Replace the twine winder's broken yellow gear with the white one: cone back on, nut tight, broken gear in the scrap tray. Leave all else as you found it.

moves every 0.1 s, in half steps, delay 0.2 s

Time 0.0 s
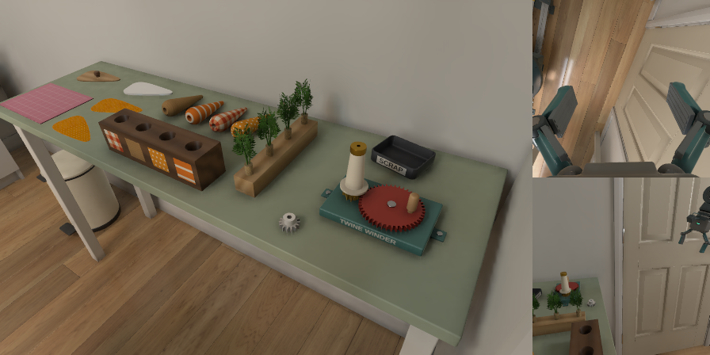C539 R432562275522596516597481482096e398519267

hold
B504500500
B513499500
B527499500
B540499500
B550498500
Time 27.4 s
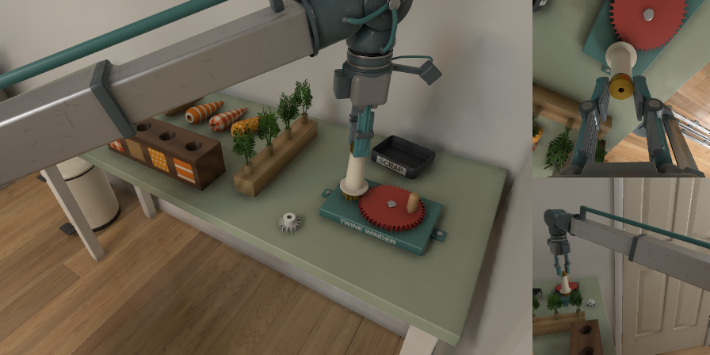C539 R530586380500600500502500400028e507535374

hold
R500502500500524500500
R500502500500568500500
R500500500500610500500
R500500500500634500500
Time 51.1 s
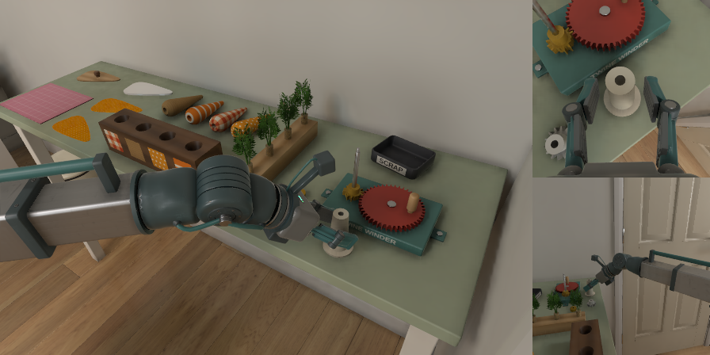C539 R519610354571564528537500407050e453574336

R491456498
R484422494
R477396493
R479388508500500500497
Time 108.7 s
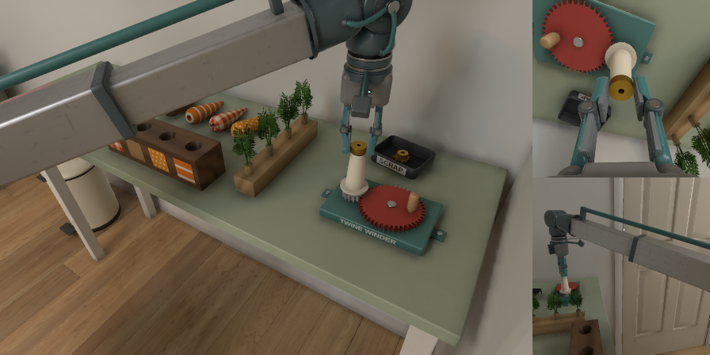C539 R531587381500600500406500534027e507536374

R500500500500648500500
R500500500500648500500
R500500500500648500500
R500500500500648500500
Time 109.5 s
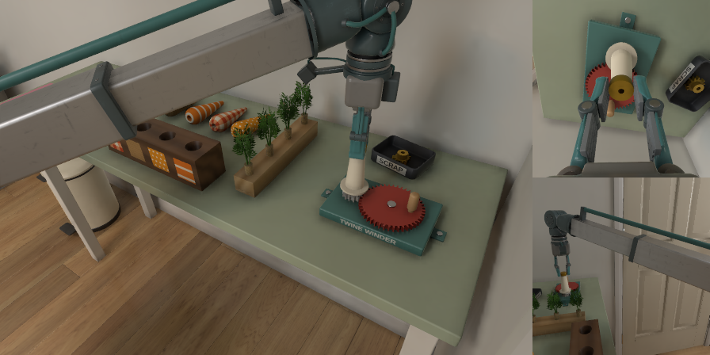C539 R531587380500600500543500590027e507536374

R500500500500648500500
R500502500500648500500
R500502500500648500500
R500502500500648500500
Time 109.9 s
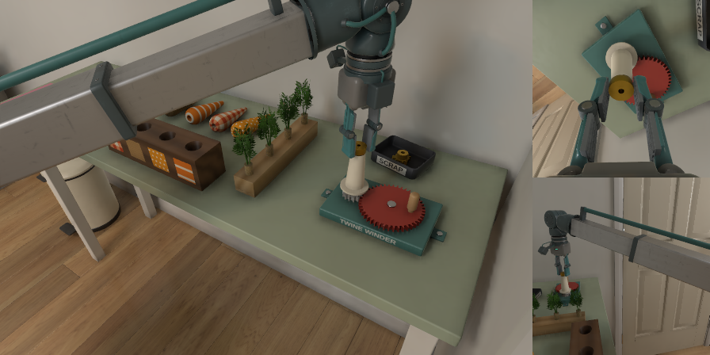C539 R531587380500600500596500529027e507536374

R500502500500648500500
R500502500500648500500
R500502500500622500500
R500502500500578500500
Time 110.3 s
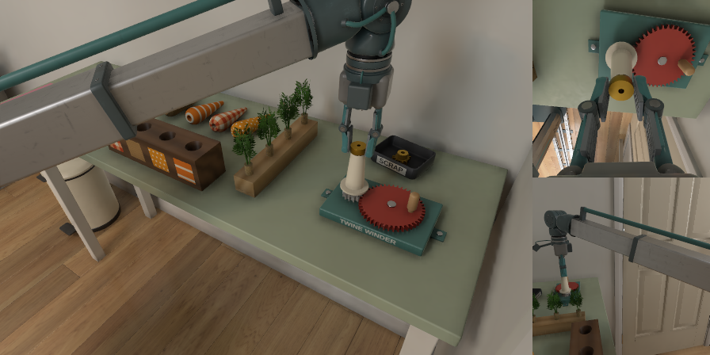C539 R530587380500600500586500449027e507536374

R500502500500538500500
hold
hold
hold
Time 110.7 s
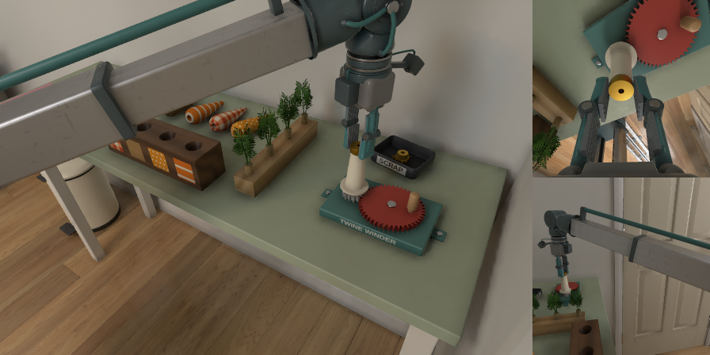C539 R530587380500600500547500412027e507536375

R500500500500500500510
R500500500500500500507
hold
hold
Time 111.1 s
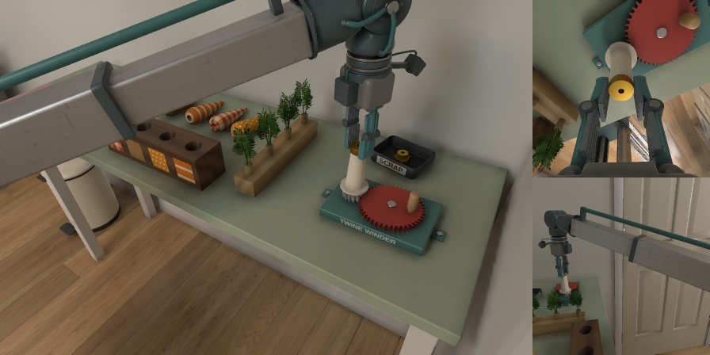C539 R530587380500600500546500411027e507536375

R500500500500492500500
R500500500500454500500
R500500500500410500500
R500500500500376500500
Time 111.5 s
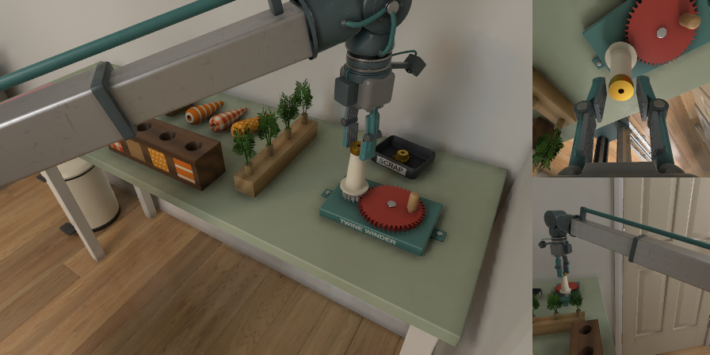C539 R530587380500600500546500411034e507536375

R500500500500360500500
R500500500500356500500
R500500500500354500500
R500500500500354500500
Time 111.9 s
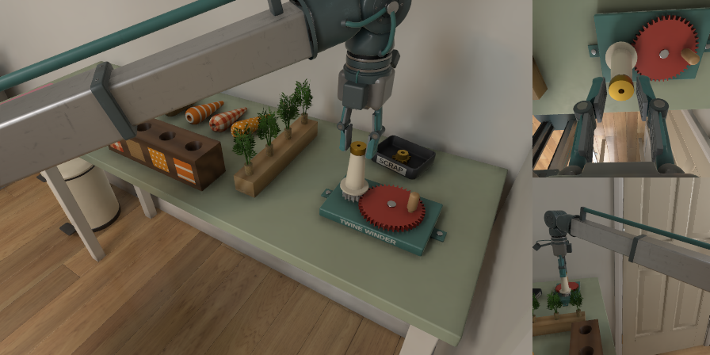C539 R530587380500600500587500451034e507536374

R500500500500354500500
R500500500500354500500
R500500500500354500500
R500500500500354500500
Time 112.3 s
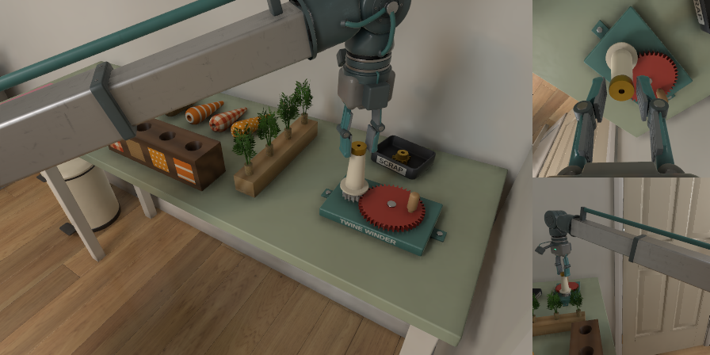C539 R530587380500600500595500531034e507536374

R500500500500354500500
R500500500500354500500
R500500500500354500500
R500500500499354501500
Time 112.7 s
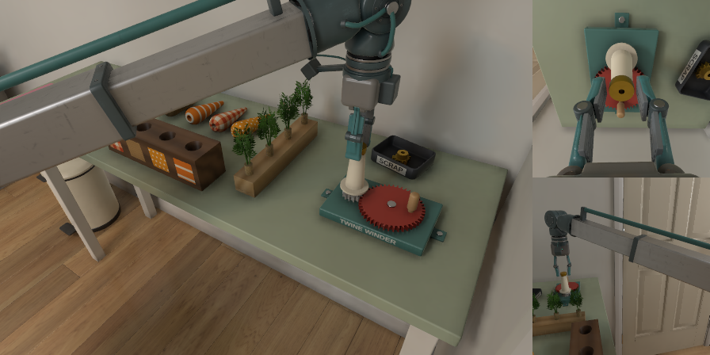C539 R530587380500600500542500591034e507536374

R500500500500354500500
R500500500500354500500
R500500500500354500500
R500500500500354500500
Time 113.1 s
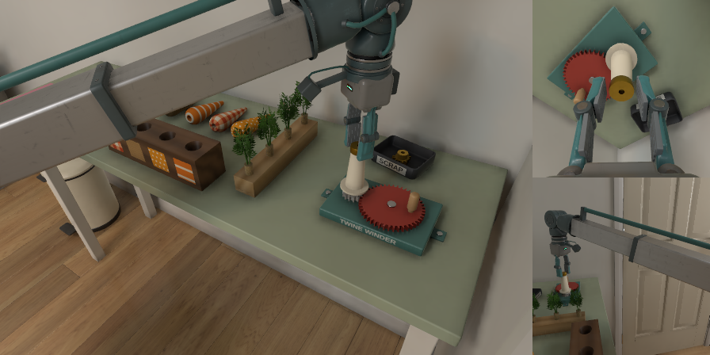C539 R530587380500600500462500592034e507536374

R500500500500354500500
R500500500500354500500
R500500500500354500500
R500500500500352500500
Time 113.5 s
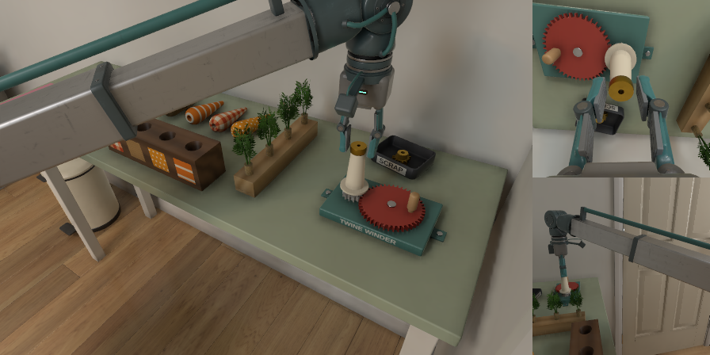C539 R530587380500600500406500535034e507536374

R501500501500352500500
R501500501500354500500
R500500500501362499500
R500500500501400499500
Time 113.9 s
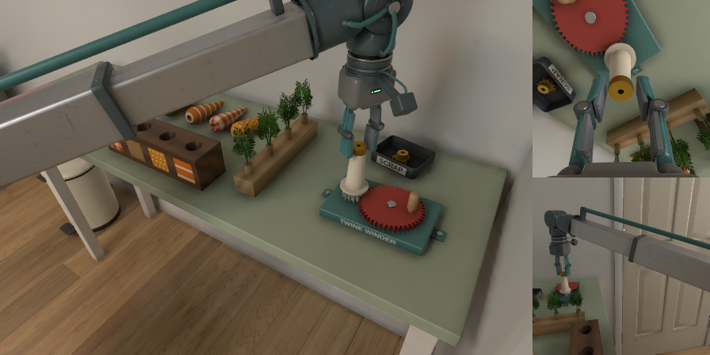C539 R530587380499600500411499455034e507536374

R500500500500444500500
hold
R500500500500494500482
R500500500500498500500
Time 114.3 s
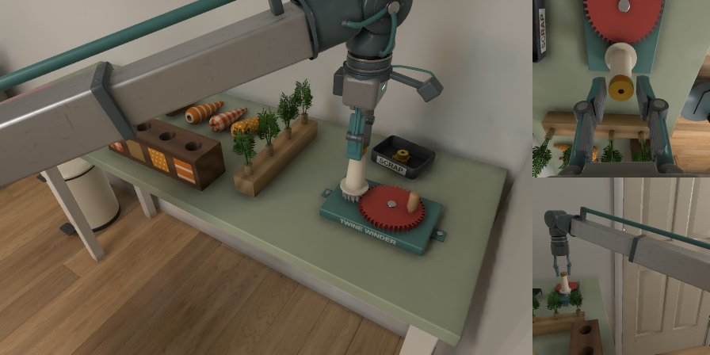C539 R531587380500600500454500411034e507536374

hold
hold
hold
hold
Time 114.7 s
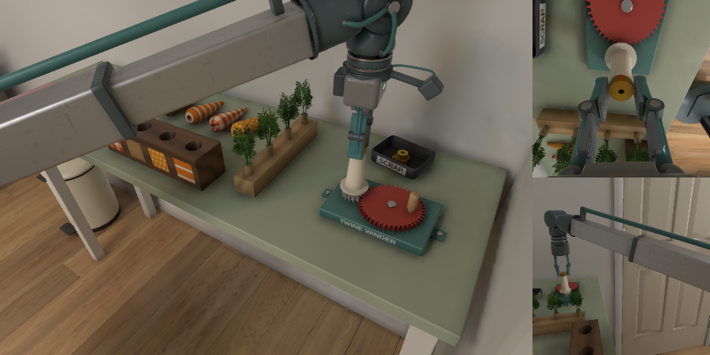C539 R531587380500600500457500410027e507536374

R500500500500508500500
R500500500500542500500
R500500500500584500500
R500500500500614500500
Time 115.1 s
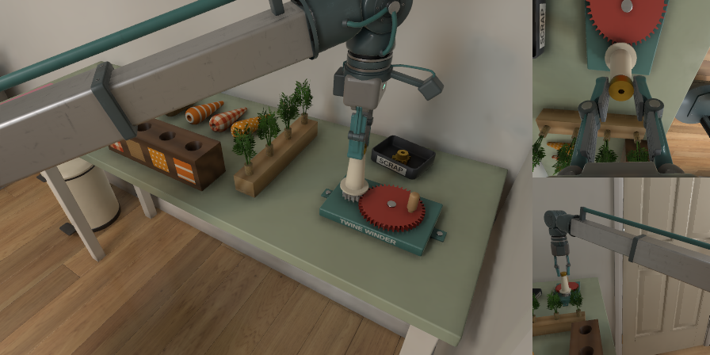C539 R531587380500600500456500410027e507536374

R500500500500628500500
R500500500500634500500
R500500500500636500500
R500500500500636500500
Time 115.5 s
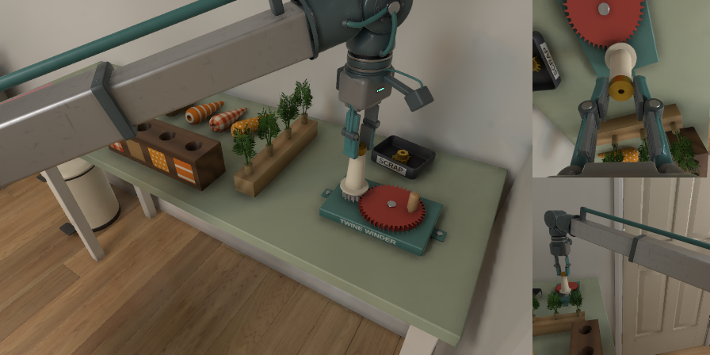C539 R531587380500600500416500445027e507536374

R500500500500636500500
R500500500500636500500
R500500500500636500500
R500500500500636500500
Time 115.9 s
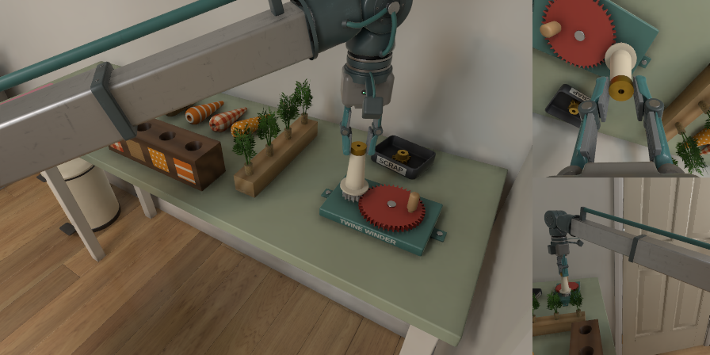C539 R531587380500600500402500519027e507536374

R500500500500634500500
R500500500500634500500
R500500500500636500500
R500500500500636500500
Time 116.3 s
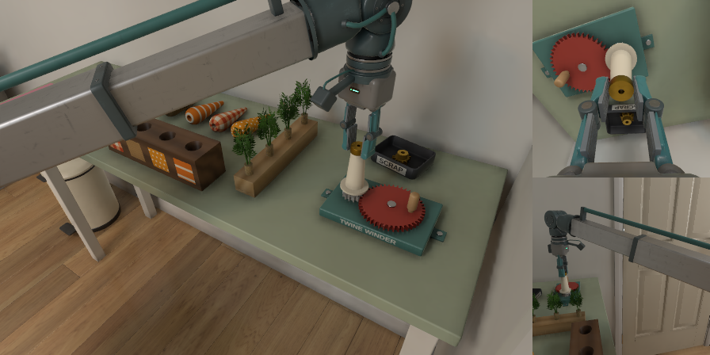C539 R530587380500600500442500581027e507536374

R500500500500636500500
R500500500500636500500
R500500500500636500500
R500500500500636500500
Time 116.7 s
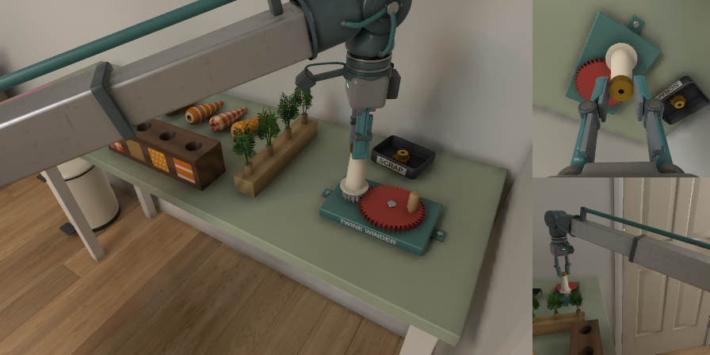C539 R530587380500600500514500599027e507536374

R500500500500632500500
R500500500500618500500
R500500500500604500500
R500500500500592500500
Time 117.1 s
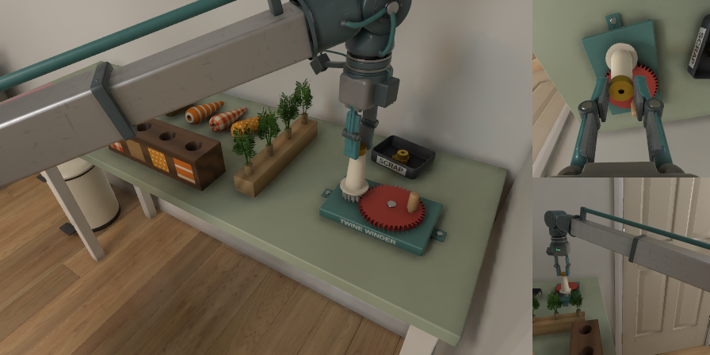C539 R530587380500600500579500562027e507536374

R500500500500586500500
R500500500500582500500
R500500500500578500500
R500500500500558500500
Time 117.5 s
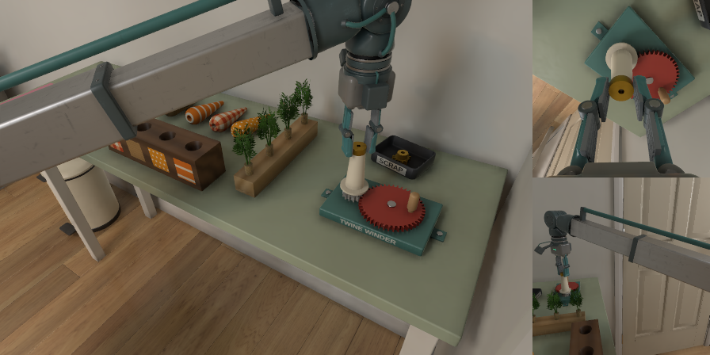C539 R531587380500600500599500511027e507536375

hold
hold
hold
hold
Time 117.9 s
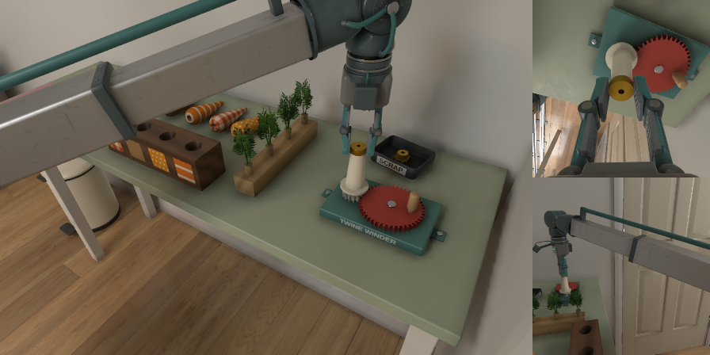C539 R531588381500600500597500477027e507536375

hold
R500500500500518500500
R500500500500534500500
R500500500500546500500
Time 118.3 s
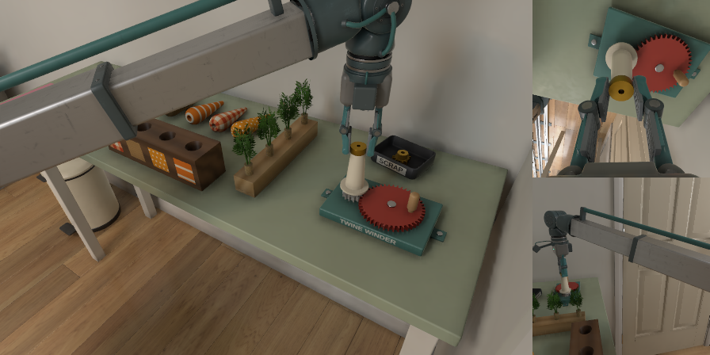C539 R531588381500600500597500475027e507536375

R500500500500550500500
R500500500500552500500
R500500500500550500500
R500500500500538500500
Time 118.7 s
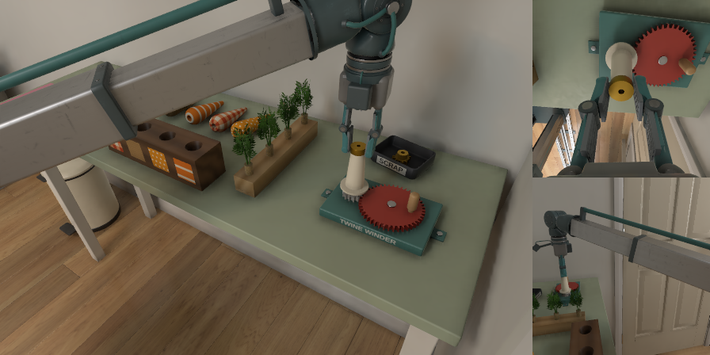C539 R531588381500600500588500453027e507536375

hold
hold
hold
hold
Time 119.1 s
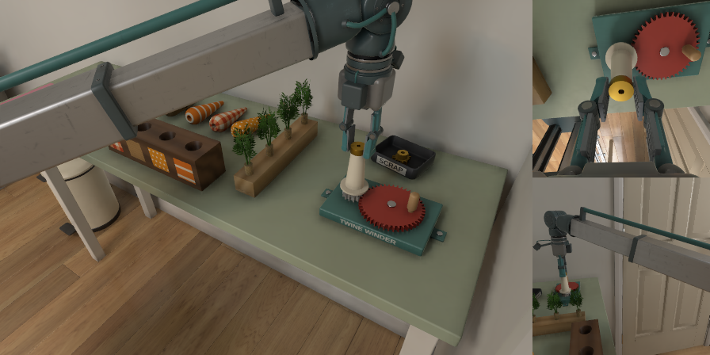C539 R531588381500600500578500437027e507536375

R500500500500502500517
hold
hold
hold
hold
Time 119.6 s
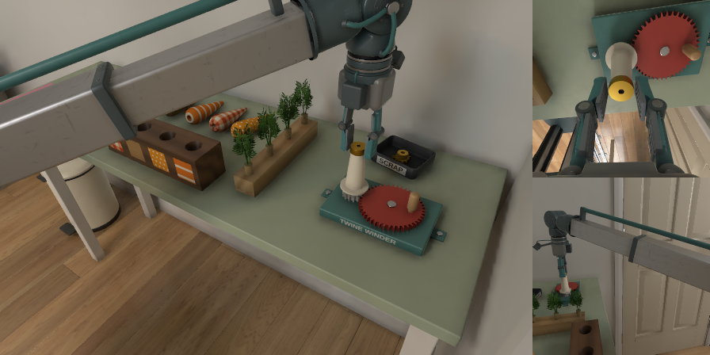C539 R531588380500600500577500437036e507536375

hold
R499494499501500499503
R496464499503500497500
R490432499507500495513
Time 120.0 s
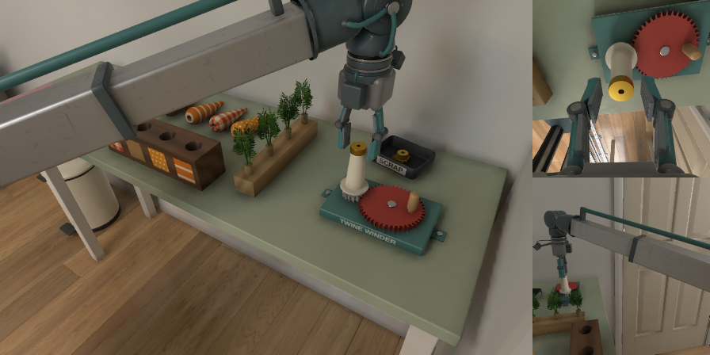C539 R531588380500600500577500436045e507536375

R477414495515500487500
R464414492525500479522
R453424489533500473500
R450432490535500470522
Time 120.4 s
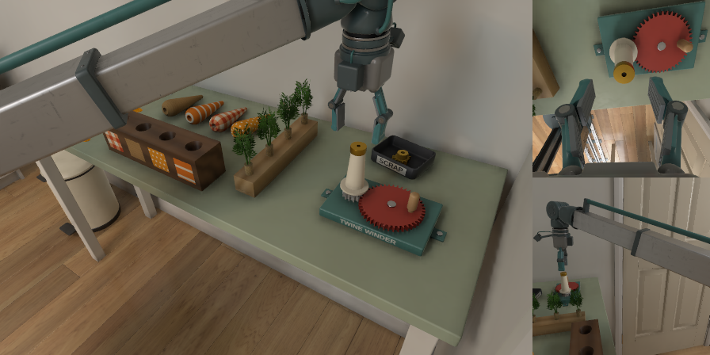C539 R529577380504600505577500436062e504529373

R450440490537500469500
R451442491537500469517
R454450491533500473500
R461458492529500477500
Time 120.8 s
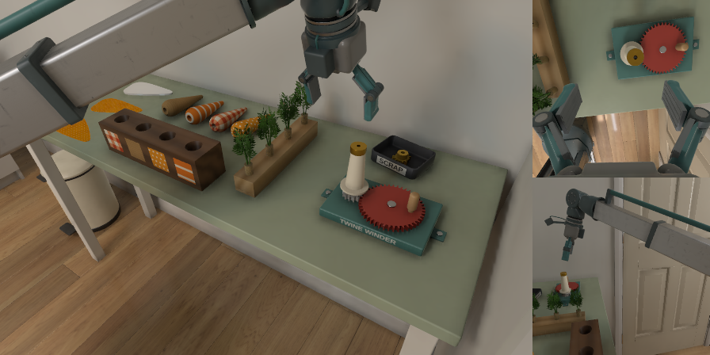C539 R520566378521595524577500436089e488521361

R476474497
R489488498510500492500
hold
R499498499
